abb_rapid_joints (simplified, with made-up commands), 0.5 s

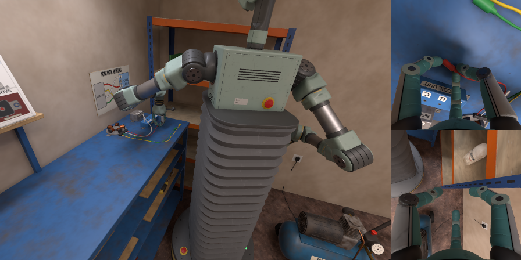R joints -51 22 20 131 -148 58 -158, 200 -316 838, 55 25 -80, 64 -74 21, 59, tips 0 -38 146, 32 19 147, -32 19 147. L joints 25 56 -39 104 91 -104 97, 412 377 869, 4 -2 -100, -85 -52 -2, 23, tips 0 10 147, 33 -19 147, -9 -5 146. Torso joints 491. Base. Camera -654 284 1427, 87 -12 -48, -9 -99 9
T_ROB_R: MoveAbsJ [-51.4,22.1,19.7,130.8,-147.8,58.4,-157.5], v10, fine, tool0;
T_ROB_R: g_MoveTo 59.1;
T_ROB_R: Set_thumb [0.0,-37.6,146.3];
T_ROB_R: Set_index [32.4,18.8,146.6];
T_ROB_R: Set_middle [-32.3,19.0,146.8];
T_ROB_L: MoveAbsJ [24.9,56.1,-39.0,103.8,90.8,-104.3,96.7], v10, fine, tool0;
T_ROB_L: g_MoveTo 23.2;
T_ROB_L: Set_thumb [0.0,10.3,147.0];
T_ROB_L: Set_index [33.5,-19.1,146.7];
T_ROB_L: Set_middle [-8.7,-5.0,146.4];
Set_torso [491.4];
Set_base [0.0,0.0,0.0];

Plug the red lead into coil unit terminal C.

T_ROB_R: MoveAbsJ [-51.4,22.2,19.8,130.9,-147.8,58.5,-157.4], v10, fine, tool0;
T_ROB_R: g_MoveTo 59.7;
T_ROB_R: Set_thumb [0.0,-38.4,147.1];
T_ROB_R: Set_index [32.4,19.4,146.7];
T_ROB_R: Set_middle [-33.4,19.4,146.7];
T_ROB_L: MoveAbsJ [3.9,63.3,-22.6,112.4,78.5,-73.6,81.8], v200, fine, tool0;
T_ROB_L: g_MoveTo 23.1;
T_ROB_L: Set_thumb [0.0,10.3,146.8];
T_ROB_L: Set_index [33.3,-19.0,146.7];
T_ROB_L: Set_middle [-8.6,-4.8,146.3];
Set_base [-0.2,0.0,0.0];
